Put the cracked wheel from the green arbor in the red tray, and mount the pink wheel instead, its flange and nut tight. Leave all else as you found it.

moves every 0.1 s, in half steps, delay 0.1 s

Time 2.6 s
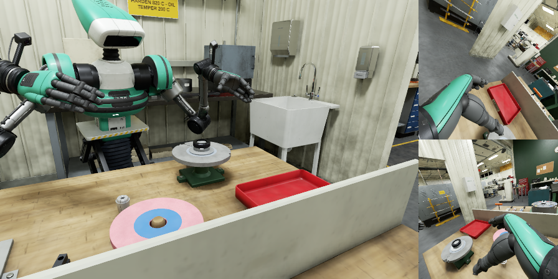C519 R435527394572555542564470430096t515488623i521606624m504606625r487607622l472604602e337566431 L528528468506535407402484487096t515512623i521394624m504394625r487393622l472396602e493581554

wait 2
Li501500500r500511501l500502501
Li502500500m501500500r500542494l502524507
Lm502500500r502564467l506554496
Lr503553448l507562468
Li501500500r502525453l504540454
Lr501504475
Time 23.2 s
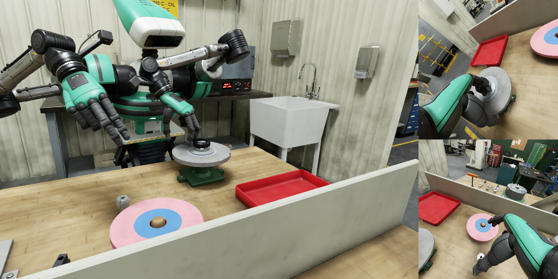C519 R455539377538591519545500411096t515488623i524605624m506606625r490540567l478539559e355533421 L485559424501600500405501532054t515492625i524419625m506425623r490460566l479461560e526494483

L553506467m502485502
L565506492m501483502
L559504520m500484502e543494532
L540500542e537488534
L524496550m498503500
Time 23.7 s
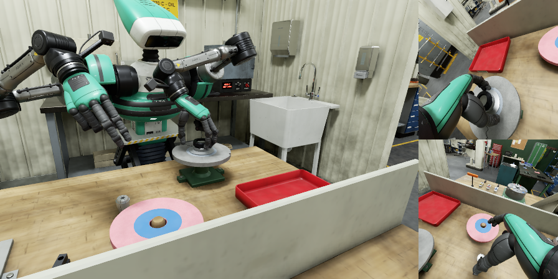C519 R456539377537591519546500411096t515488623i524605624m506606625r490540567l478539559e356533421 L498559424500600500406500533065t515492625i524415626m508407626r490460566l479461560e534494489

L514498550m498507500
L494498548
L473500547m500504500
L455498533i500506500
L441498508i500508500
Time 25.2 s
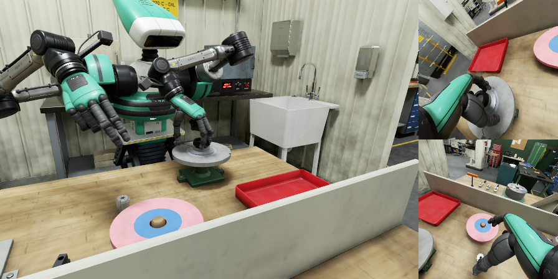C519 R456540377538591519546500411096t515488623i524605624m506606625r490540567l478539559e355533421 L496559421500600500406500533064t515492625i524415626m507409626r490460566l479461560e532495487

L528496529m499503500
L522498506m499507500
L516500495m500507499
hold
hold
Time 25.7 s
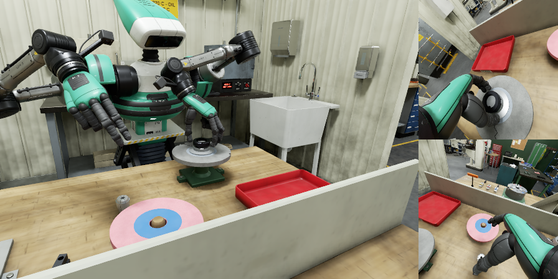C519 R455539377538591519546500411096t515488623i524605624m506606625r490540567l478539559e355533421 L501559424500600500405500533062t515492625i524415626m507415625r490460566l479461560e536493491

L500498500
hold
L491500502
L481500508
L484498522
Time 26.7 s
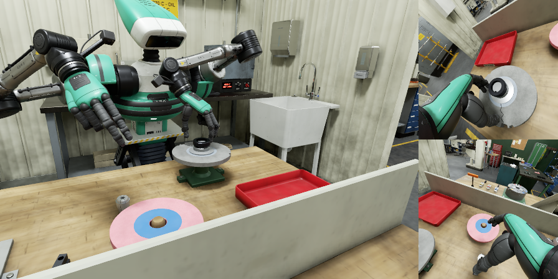C519 R456539377537591519546500411096t515488623i524605624m506606625r490540567l478539559e355533421 L495559436500600500405500532065t515492625i522409625m507415625r490460566l479461560e537492492

L446498479i501510500e457496468
L457500455i503509500e459498471
L470502439i505502500
L485502438i503496500
L507504441i503496501m502492502
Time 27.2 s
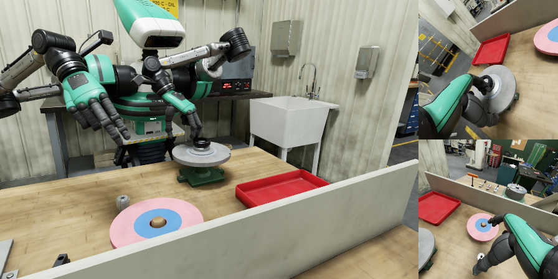C519 R455539378538591519545500411096t515488623i524605624m506606625r490540567l478539559e355533421 L485558428501600500405501532054t515492625i522421625m505424624r490460566l479461560e528492485

L533506449i501495500m502488502
L552506469m501486502
L562506495m500483503
L557506521i500499500m499485502
L539500540e539490533
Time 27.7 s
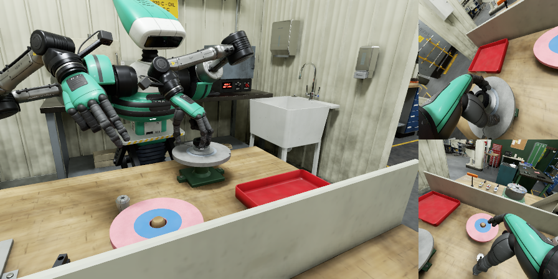C519 R456540377538591519546500411096t515488623i524605624m506606625r490540567l478539559e355533421 L496559421500600500406500533064t515492625i524415625m508409626r490460566l479461560e532494487

L527498532m499503500
L523498507m499507499
L518500494502512499500
L508500494502528499500
L503500498500554500500m500502500
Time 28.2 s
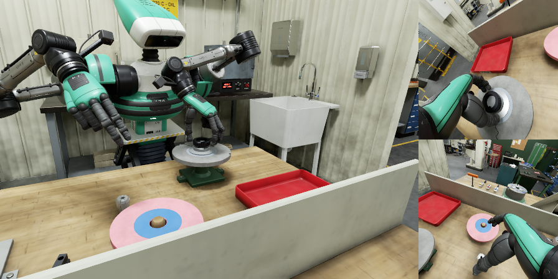C519 R455539377538591519546500411096t515488623i524605624m506606625r490540567l478539559e355533421 L501558424500600500408500539062t515492625i524415625m506414625r490460566l479461560e537493491

L500498500498580501500m500501500e552504553
L500498503498596501500
L498498504500602500500
L498498501500602500500e557532567
L500500500498602501500
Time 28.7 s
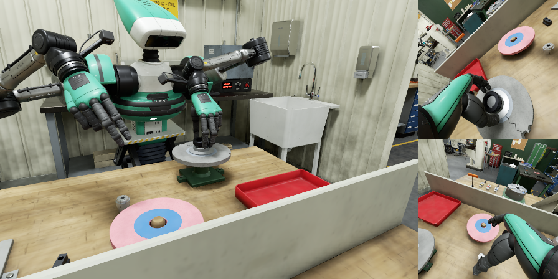C519 R456539377538591519546500411096t515488623i524605624m506606625r490540567l478539559e355533421 L501559424501600501473499596062t515492625i524415625m506415625r490460566l479461560e553498508

L498498501500598503500
L500498500500594503500
L500498500497592502500
L500500500497592502500e511562491
L502500499500594503500
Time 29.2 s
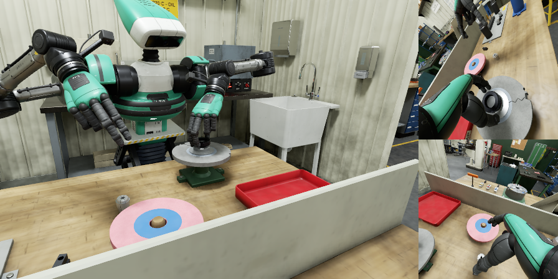C519 R455539377538591519546500411096t515488623i524605624m506606625r490540567l478539559e355533421 L500558425501600500558499582062t515492625i524415625m506415625r490460566l479461560e560512514

L500502500501596502500
L498500501501600502500
L498500501501602502500
L498500501501602502500e454516425
L498500501500602500500
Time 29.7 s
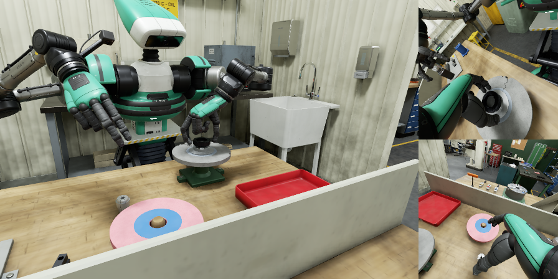C519 R456539377537591519546500411096t515488623i524605624m506606625r490540567l478539559e355533421 L501558425500600500600500502062t515492625i524415625m506415625r490460566l479461560e553522499

L498500501500602500500e436492425
L498502501502602499500
L500500500500600497500e427482435
L498500501500600497500e427464445
L501498502500586497500e437442465
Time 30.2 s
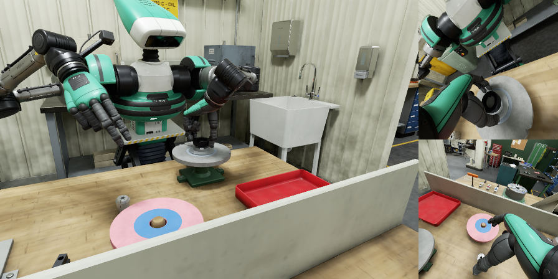C519 R456539377537591519546500411096t515488623i524605624m506606625r490540567l478539559e355533421 L501559425499600499560500420062t515492625i524415625m506415625r490460566l479461560e535518481

L501498502500548497500
hold
L501500502502502499500
L503498500
hold
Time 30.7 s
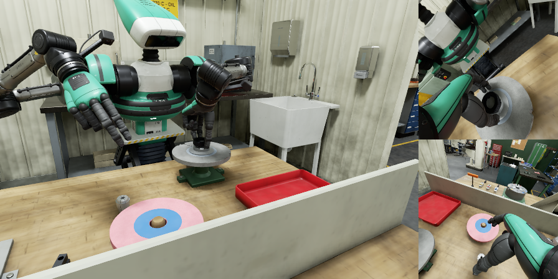C519 R456539377538591519546500411096t515488623i524605624m506606625r490540567l478539559e355533421 L501559425499600500541500409062t515492625i524415625m506415625r490460566l479461560e531513479

Lt500498499i500505500m500504500
Lt500492499i500510500m500509500
Lt500489500i500511500m500511500
Lt500490500i500505500m500505500
Lt500499500m500502500
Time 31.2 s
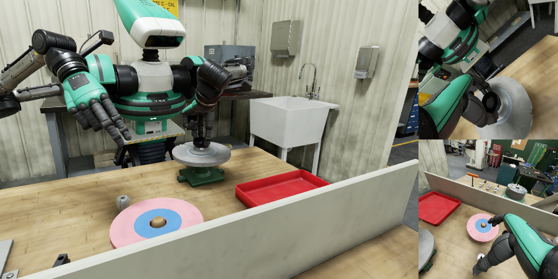C519 R456539377538591519546500411096t515488623i524605624m506606625r490540567l478539559e355533421 L501558425499600500542500409046t515485625i524424625m506423625r490460566l479461560e531513479

Lt501487498i499506499m500506498r500500498l500499499
Lt502474494i498513497m499513496r500500497l500500497
Lt503466491i498516497m499516495l501500497
L498500501500488500500t502468492r500500497l501500497
L498500501500448500500i499516497m500516496r500500497l501499497e532494521
L498500501500412500500t502470493i499515497
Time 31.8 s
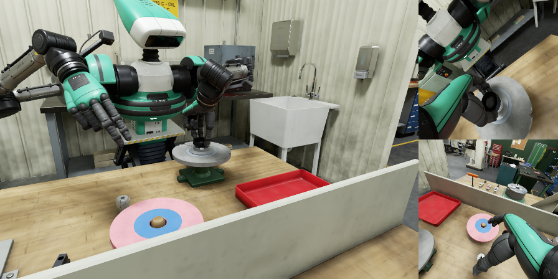C519 R455539377538591519546500411096t515488623i524605624m506606625r490540567l478539559e355533421 L501559425500600500556500417043t515483624i524426625m506425625r490460562l479461556e534513481

L500500500500398500500t502473493i499513497m500514496r500500497l500500498
L499500498500396500500t502476495i498511498m500512497r500500497l500500498e571492569
L500500497498394501500t502480496i498509498m500510497l500500498
L500500497498394501500t502482497i498508499m500509498r500499497l500499498e562482583
L503500498498394501500t501484497
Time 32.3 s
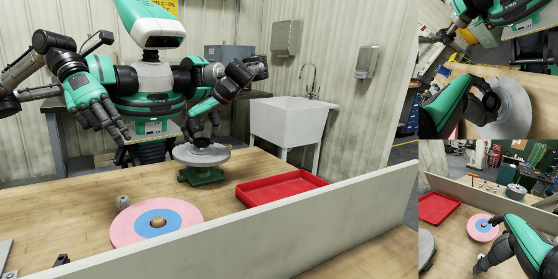C519 R455539377538591519546500411096t515488623i524605624m506606625r490540567l478539559e355533421 L500559425501600500600499500043t515484624i524426625m507424625r490460558l479460553e551510499

Re500496500 L503500498498396501500i499508499m499509498l500499499e535458577
L503500498500396500500i499509498r499499499l500499499
L503500498500398500500t500482497i499510498m499510497e499426557
L503498498497408500500
L504498499499416498500t500480496i499511498m500511497r500498499
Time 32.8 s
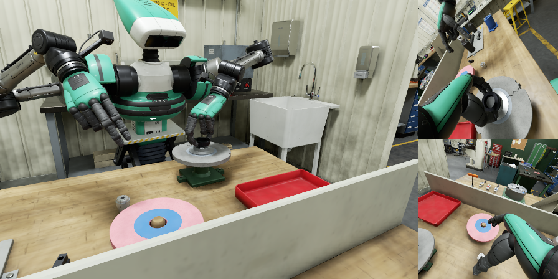C519 R455539377538591519546500411096t515488623i524605624m506606625r490540567l478539559e355532421 L500559425500600500559500581044t516484624i524426625m506424625r490458556l478459551e554494515

L504500499499420498500t500479496e432394510
L504500499500420497500
L506500501500418497500e407412491
L506500501502412499500e438456480
L506500501502408499500e473498463
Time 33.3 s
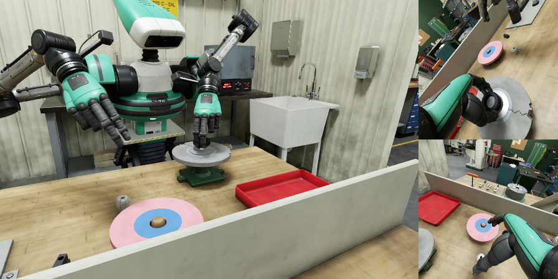C519 R455539377538591519546500411096t515488623i524605624m506606625r490540567l478539559e355532421 L500558424500600500486500599043t515483624i525426625m507424625r490457556l478458551e535472514

L506500501500402497500e490522445
L506500501499396498500e471520434
L504500499500394500500e466526427
L504500499502396499500e480552419
L504502502503396500500
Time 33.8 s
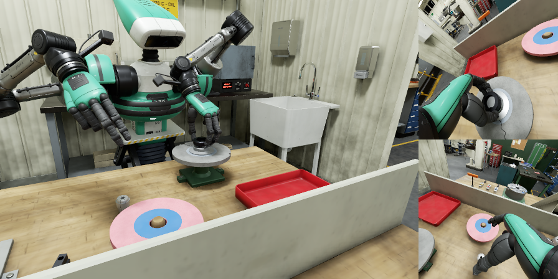C519 R455539377538591519546500411096t515488623i524605624m506606625r490540567l478539559e355532421 L501558424500600499411500546043t516484624i525426625m507425625r490457556l478458551e530479497

L504502502503398500500t500479496i498509498m499509497
L501498502502430499500
L501494502502472499500
L502492503
L502492503t500477496m500509498
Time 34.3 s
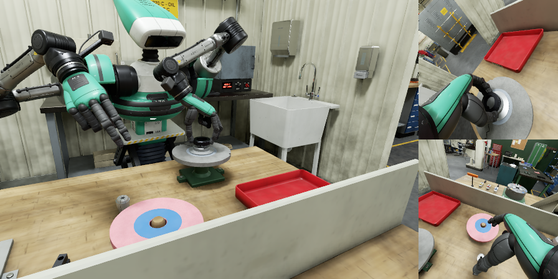C519 R455539377538591519546500411096t515488623i524605624m506606625r490540567l478539559e355532421 L501558424500600500400500497043t515485624i524427625m506426625r490457556l478458551e523483488

L501494502
hold
hold
Lt502479496
Rt500502500i500496501m500498500 Lt502480496
Rt500507501i500490501m500493500 L500496500
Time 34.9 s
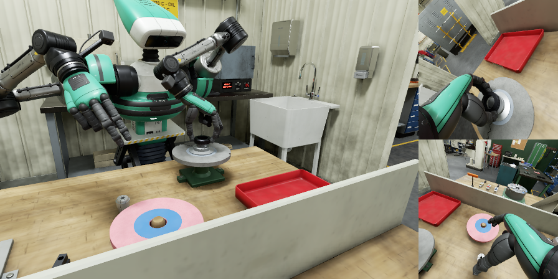C519 R455539377538591519546500411096t515488623i524605624m506606625r490540567l478539559e355532421 L501557424500600500400500497043t514484624i524426625m506425625r490457556l478458551e523483488

Rt500511501i500485501m500488500 L500492500
Rt500515501i500488500m500488500 L502486503
Rt500512500i500489500m500488500 L509478505500502500500
Rt500512500i500491500m500488500 L524476514500506500500
Rt500506500i500495500m500490500 L540478525500510500500
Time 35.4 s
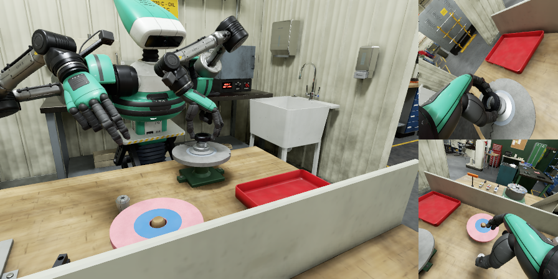C519 R455539377538591519546500411069t515505624i524587626m506590625r490540567l478539559e355532421 L503554425500600500400500498043t514484624i524426625m506425625r490457556l478458551e525481491

Rt500506500i500496500m500495500 L559486533500516500500
Rt500503500i500499500m500499500 L573494542500520500500
R505500506498498501500t500509500i500496500m500498500r500501498l501501499 L580496547500520500500
R511502511497494502500t500499500i500500499m500499500r500500499l501500500 L580496547500520500500e561500582
R523506523495488504500t500499500i500500499 L580498547502520499500e557506585
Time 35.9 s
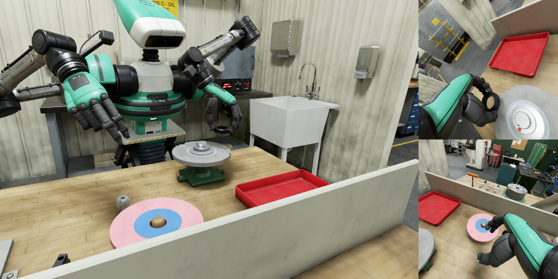C519 R456540378537591519547499412053t515514624i524581626m506583625r490540566l479539559e356533421 L520551436500600500401500515043t514484624i524426625m506425625r490457556l478458551e542480510

R533510535492482506500t500497500i500501500r500500501 L579498545502522499500e555516587
R544514547489474509500 L574504543500520500500e549522586
R556516555487470510500 L569512540500518500500e548536577
R560518560487468510500 L553530532500514500500e545552554
R560516560486468511500 L536550520500510500500e533550530
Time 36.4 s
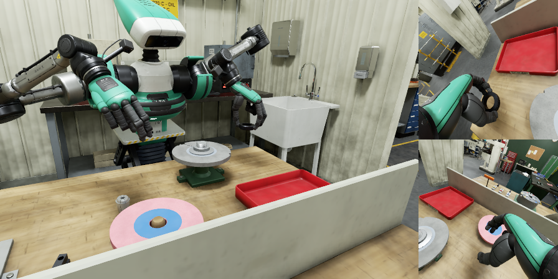C519 R467543389527595517565496424055t515512624i524582625m506582625r490540566l479539559e364536416 L540553448500600500406500533043t514484624i524426625m506425625r490457556l478458551e555489531

R560518560487468513500 L519568511e519536505
R558520558489468511500 L505582503e519546485
R557518560487468510500 L498584501
R558518561487468510500 L498582501e513546475
R559516563487466510500 L498566501e513542485
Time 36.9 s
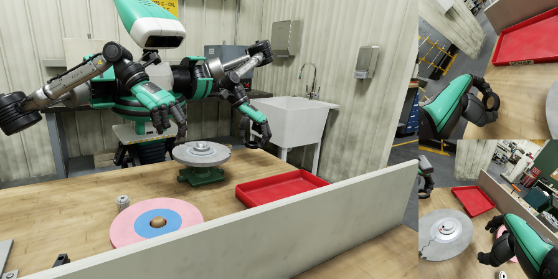C519 R482549406512599511585496448055t515512624i524582625m506582625r490540566l479539559e381540410 L543574450500600501407500536043t514484624i524426625m506425625r490457556l478458551e560501529

R558516561486468511500 L498552501e509538485
R553516558487470510500 L498538501e504522489
R547512550489474506500 L500524500
R533512535494482505500 L498514501
R520506522495488504500 L498506501
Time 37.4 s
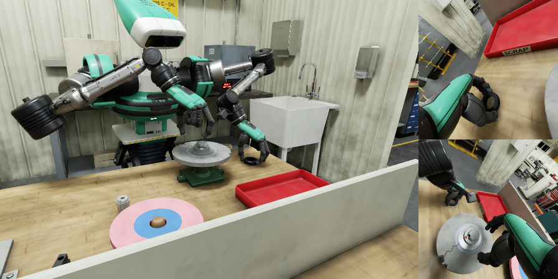C519 R496553421501600502596499474055t515512624i524582625m506582625r490540566l479539559e398540407 L543586450500600500407500536043t514484624i524426625m506425625r490457556l478458551e562507526

R510502513 L498504501
hold
hold
R500504500 L500502500500504500500t502483497i499508499m500509498
R502510503 L500502500500506500500t501493499i500503499m500504499
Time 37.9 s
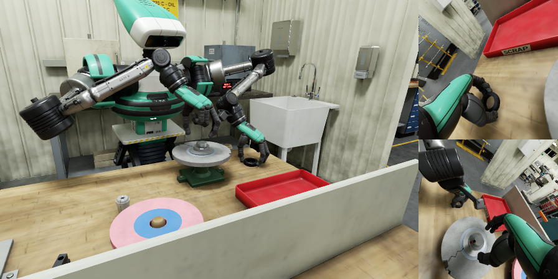C519 R498554423500600500597500477055t515512624i524582625m506582625r490540566l479539559e400541407 L543586450500600500407500536043t514484624i524426625m506425625r490457556l478458551e562507526

R503518508 L500502500500506500500t499500500i500499500m500499500
R505524509 L498500501t500501500i500499500
R505524506 L498494501501504502500t500501500i500498500m500498500
R504524505 L500486500t500502500i500498500m500498500
R501522504 L500470500500500500500t500504500i500495500m500495500
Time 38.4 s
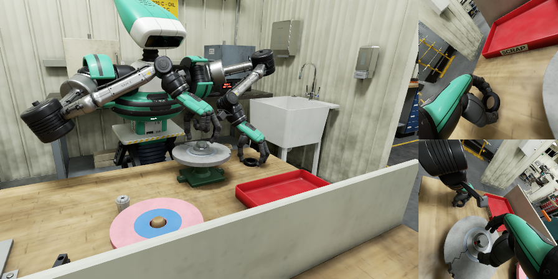C519 R499559424500600500597500477055t515512624i524582625m506582625r490540566l479539559e400543408 L543585450500600500408500540048t515486624i524424625m506423625r490457556l478458551e562507528

R498520501 L500456500t500509500i500490500m500490500r500501502l501502503
R500518500 L500442500t500513500i500485500m500486500r500502506l500502505
R500518500 L500438500t500516500i500485500m500483500r500502504l500501504e495476517
R500512500 L500448500t501516499i500484500m500483500r500502506l500501502e494478512
R500508500 L500466500t501513499i500488500m500486500r500501505l500500502e496486508
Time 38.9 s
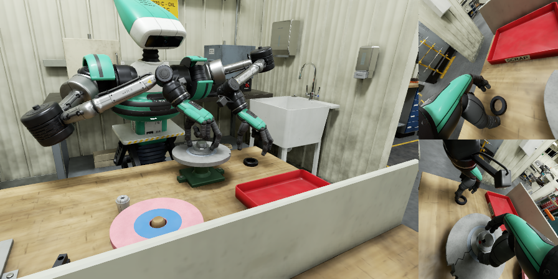C519 R499565425500600500597500477055t515512624i524582625m506582625r490540566l479539559e398546409 L543572450500600500408500540081t514502625i524407625m506405626r490459560l478460555e561502532

L500484500r500501505
Li500495499r500500502
Rm501500501 L502498499r500500501l501500502
hold
hold
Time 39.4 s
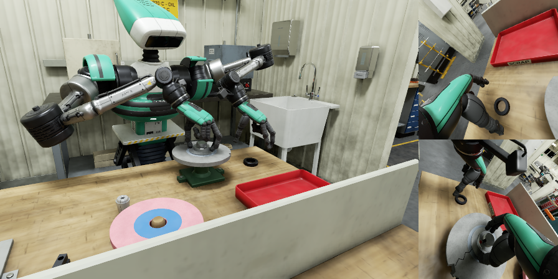C519 R499565425501600500597499477055t515512624i524582625m506582625r490540566l479539559e398546409 L543569450500600500408500540096t516512623i524394624m506394626r490460565l478461558e561501532

Rt500505500i500496500m500496501 Ll500500501
Ri500495500m500495500 Ll500500501
Rt500505500i500495500
Rt500505500i500495500m500495500
Ri500495500m500495500
Ri500499500m500495500
Rt500505500m500495500
Rm500495500
Rt500505500
Rt500501500
Rm500494500
hold
Rt500505499i500498500m500497499
Rt501519497i499491499m500491498r500500498l500501498
Rt503531492i499485497m499485496r500500497l500500497
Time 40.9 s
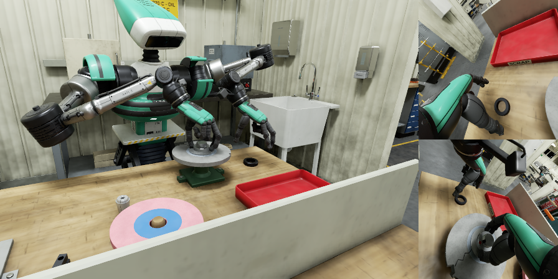C519 R499565425501600500597499477047t515516625i524576626m506579625r490540566l479539559e398546409 L543569450500600500408500540096t516512623i524394624m506394626r490460566l479461559e561501532

Rt503535490i498483496m499484496
Rt503532491i498482496r500500497l501500497 L500498500
R499502498t503529492i498484496m500486496r500500497 L500494500
R499496498t503526493i499485497m500487497l501501498 L500486497
R499486498t502522495i499488498m500489498r500500497l500501498 L500476497
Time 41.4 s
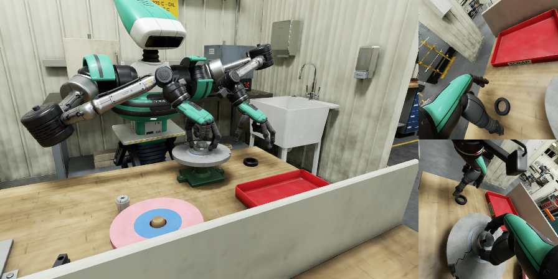C519 R499564425500600500597500477042t515519624i524575625m506577625r490540562l479539555e398546409 L543568450500600500408500540096t516512623i524394624m506394626r490460566l479461559e561501532

R498472501t502520495i499489498m500491498l500500498 L500468500
R498462501t501518496i499490498r500501497l500500498 L500462503
R496460498t500516497m500492498r500501497l500501498 L498460501498502501500
R487460493500504500500 L498466497498506501500
R472466484500510500500r500501498 L498474494497510502500
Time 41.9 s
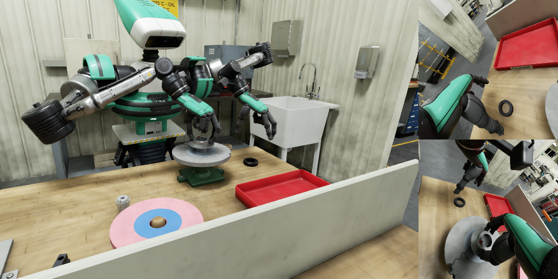C519 R499557424500600500597500477043t515518624i524575625m506577625r490541558l479541552e400542408 L543559450499600500409499541096t516512623i524394624m506394626r490460566l479461559e560499535

R452478471500518500500t501518496l500501499 L498484491494516505500
R435492462500524500500r500501499 L498492491492518506500
R421502455500528500500 L498496491493520508500e505510526
R414508448500532500500t502519496i498489498m500491498r499502499 L497496490492522509500e505510529
R413508447498534501500t502520496 L497496490491522507500
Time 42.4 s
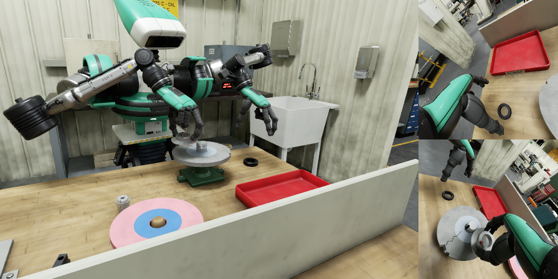C519 R483554414501600500590499457043t514518624i524575625m506577625r490542556l478542551e381540410 L543556447493600495417497555096t516512623i524394624m506394626r490460566l479461559e561501541

R415512450500532503500 L497498490491520507500
R421518455501530502500 L499496488492520509500
R434532461500524500500 L500496490492522509500
R452550471500518500500 L498498491491522507500
R471568482501512502500 L497498490491520507500
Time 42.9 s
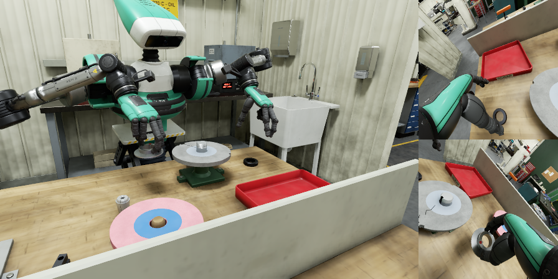C519 R462561401501600500575499434043t514518624i524575625m507577625r490543556l478542551e360538419 L542555444484598489430497571096t516512623i524394624m506394626r490460566l479461559e563506547

R488582491e474504518 L499496488492520509500
R499586498 L500498487492522509500
R500574500 L501498489492522509500
R501556502 L498496491492520506500
R500538503 L498496491492518506500
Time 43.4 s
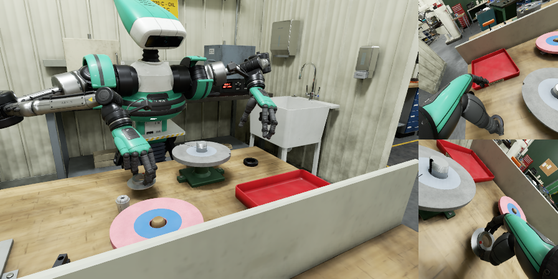C519 R460582400500600500573501432043t514518624i524575625m507577625r490543556l478542551e356540422 L541554440475596486446498584096t516512623i524394624m506394626r490460566l479461559e563510550

R500524503 L497498492495514507500
R500512500 L499498496497510505500
R500506500 L500500497497506502500
hold
hold
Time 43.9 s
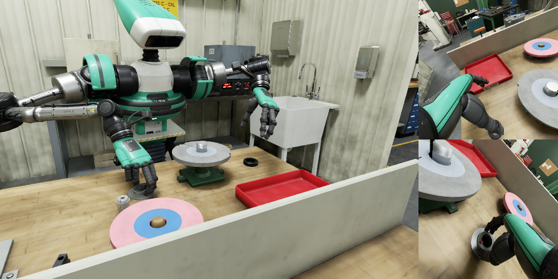C519 R460586400500600500573500432043t515518624i524575625m507577625r490543556l478542551e356541422 L541554439470594485455500589096t516512623i524394624m506394626r490460566l479461559e563511551

R500502500500502500500t502517497i499491499m500493499 L497500500500498500500
R500502500500504500500t501507499i500496499m500497499 L493500501
R500502500501506502500t500499500i500501500m500501500 L486500501500496500500
R500502500501506502500t500499500i500501500m500501500 L481502502500494500500
R500496500t500498500i500502500m500502500 L477502503500492500500
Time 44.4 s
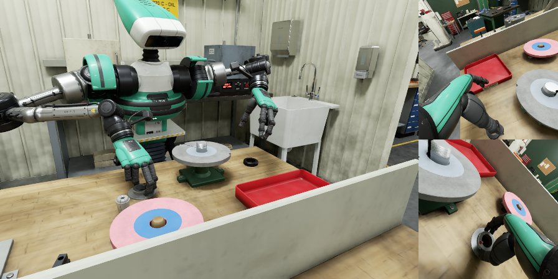C519 R460586400500600500571500430045t514517624i524576625m507578625r490543556l478542551e357542422 L538554439470594484453500588096t516512623i524394624m506394626r490460566l479461559e563511551

R498488501t501498500i500502500m500503500 L472502504500492500500
R498470501500502497500t501495500i500505500m500505500 L470502503500492500500e498488491
R497454500503504495500t501490500i500510500m500509500r500499502l500499501 L471504505500490500500e498488491
R497436500507506492500t500486500i500514500m500514501r500498506l501498505 L471504505500490500500e499490488
R502420499510508490500t500484500i500517500m500517501r500498504l500498504 L471504505500492500500e499490488
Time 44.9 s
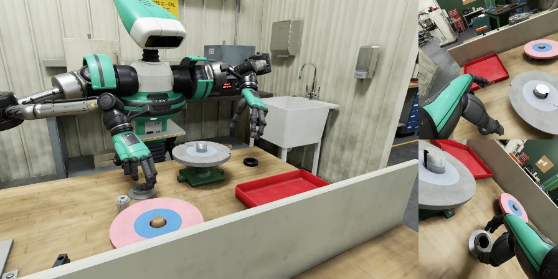C519 R459579400502600502569500427060t515509625i524584625m507585625r490543557l478541551e356539422 L531555439472594481445500584096t516512623i524394624m506394626r490460566l479461559e563509548

R512422503513510487500t500484499i500517500m499518500r500498507l501498506 L472504504500492500500
R527432509515508486500t500486498m499513499 L472504504500490500500
R549448517515504483500r500499505l501500504 L471502502500490500500
R564466524516500482500i500503499l500500502e547514473 L471502502500492500500
R570478524514498482500 L474504503500492500500
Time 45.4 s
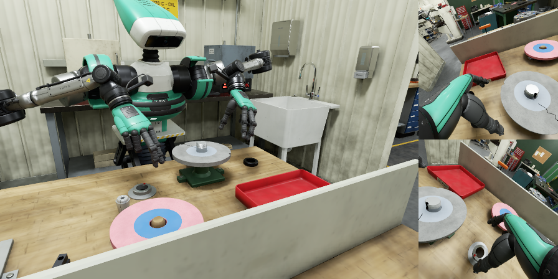C519 R466562402514598512564500423096t515489623i524603625m506606625r490540565l479539558e361539418 L524556440473594479439500579096t516512623i524394624m506394626r490460566l479461559e563507545

R565486525510498484500 L478504504501494502500
R548492519509498488500 L484502502501496502500
R529494511505498493500 L491500502
R512496506 L496500501500498500500
hold
